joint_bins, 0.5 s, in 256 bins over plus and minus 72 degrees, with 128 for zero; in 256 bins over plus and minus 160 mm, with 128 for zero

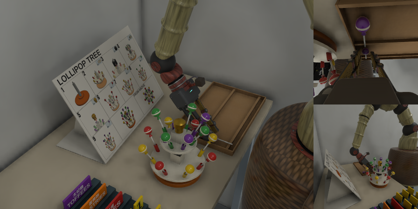R joints 4 38 39 84 -10 60 -5, 389 -67 39, -66 -11 -75, 17 -99 0, 32. Torso joints 331. Base. Camera -51 712 788, 53 -61 -59, -76 -65 0

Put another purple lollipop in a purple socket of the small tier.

128 129 128 127 128 128 128 44 128 128 128 128
